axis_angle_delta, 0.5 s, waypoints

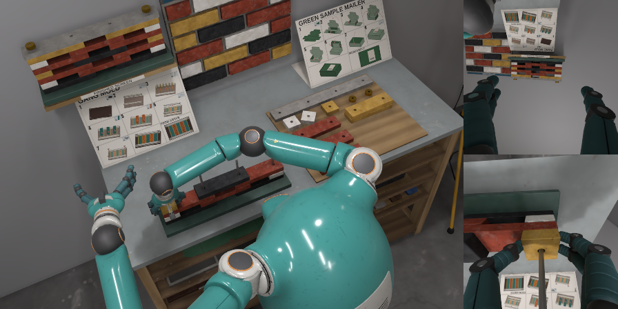R 491 184 111, 33 -10 -94, 30 95 0, 49, tips 0 -33 145, 12 33 147, -12 33 146. L 433 348 460, 88 -41 -24, 42 91 0, 126, tips 0 75 145, 12 -74 147, -12 -74 147. Base. Camera -426 519 1421, 54 -37 -76, -65 -75 -10

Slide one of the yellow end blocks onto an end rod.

right position: 0.0 0.0 1.3; rotation: -0.45 0.87 0.21 0.1; gripper: 5.8; thumb: 0.0 -0.5 0.0; index: 0.0 0.5 0.0; middle: 0.0 0.5 0.0
left position: 0.0 0.0 0.0
